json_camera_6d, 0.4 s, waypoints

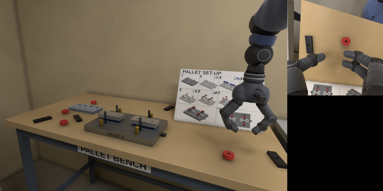R 356 125 626, -3 96 27, -98 -9 20, 47, tips 0 -39 164, 15 31 160, -15 30 160. Base. Camera 1239, 1 -97 -26
{"arm": {"position": [0.356, 0.125, 0.626], "rotation": [-0.218, 0.254, -0.942, -0.976, -0.085, 0.203], "gripper": 0.047, "thumb": [0.000, -0.039, 0.164], "index": [0.015, 0.031, 0.160], "middle": [-0.015, 0.030, 0.160]}, "base": [0.000, 0.000, 0.000]}

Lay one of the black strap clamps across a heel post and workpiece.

{"arm": {"position": [0.446, 0.161, 0.610], "rotation": [-0.219, 0.258, -0.941, -0.975, -0.075, 0.207], "gripper": 0.042, "thumb": [0.000, -0.036, 0.161], "index": [0.015, 0.029, 0.160], "middle": [-0.015, 0.029, 0.160]}, "base": [0.000, 0.000, 0.000]}
